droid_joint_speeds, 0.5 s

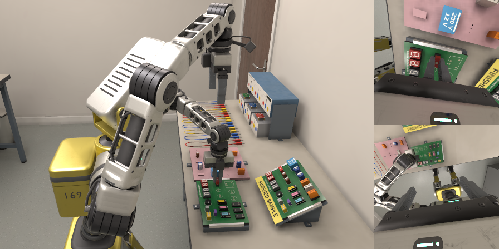R joints 160 -12 -130 49 -8 109 -132, 336 52 477, 0 0 -100, 0 -100 0, 110. L joints 89 53 -100 115 85 -81 -31, 396 207 42, 1 0 -100, 100 -4 1, 11. Torso joints 415. Base. Camera 149 -753 793, 11 88 -46, 99 -12 1

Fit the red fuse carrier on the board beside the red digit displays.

[-0.01, -0.01, 0.00, -0.02, 0.00, 0.01, 0.00, 0.00, -0.03, 0.00, -0.01, -0.01, -0.03, 0.03, 0.00, 1.00, -0.001, 0.000, 0.000, 0.000]
